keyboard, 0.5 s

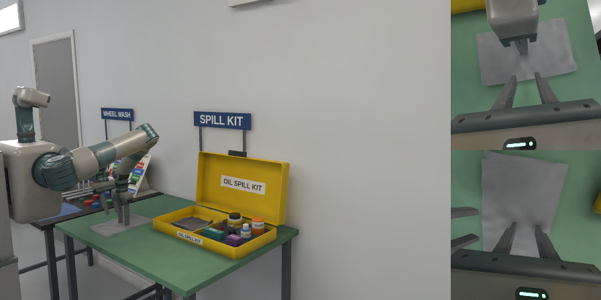R -540 675 1864, 0 100 0, 76 0 -65, 46. L -621 642 1940, 31 91 -28, -67 0 -74, 46. Base. Camera 697, 0 16 99, 100 1 0

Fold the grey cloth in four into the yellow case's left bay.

R> a1 f10 e1
